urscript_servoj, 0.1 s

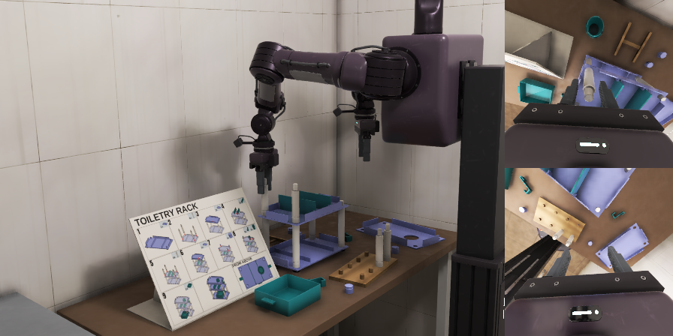R joints 114 55 -115 137 -77 5 -48, 333 -197 335, 0 0 -100, 61 -79 0, 72. L joints 98 8 -122 71 -63 17 -15, 553 51 248, 0 0 -100, 18 -98 0, 40. Torso joints 876. Base. Camera -526 1471 685, 61 -77 -20, -79 -62 -3
servoj([1.9822, 0.9671, -2.0070, 2.3861, -1.3420, 0.0907, -0.8464]) # right
rq_move(89) # right
servoj([1.7111, 0.1418, -2.1225, 1.2442, -1.0963, 0.2906, -0.2562]) # left
rq_move(163) # left
set_torso([0.876])
set_base([0.000, 0.000, 0.0000])

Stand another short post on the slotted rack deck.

servoj([1.9040, 0.9148, -2.1030, 2.4228, -1.2444, -0.0689, -0.7552]) # right
rq_move(140) # right
servoj([1.7819, 0.1699, -2.0904, 1.2952, -1.1495, 0.3238, -0.2501]) # left
set_torso([0.875])
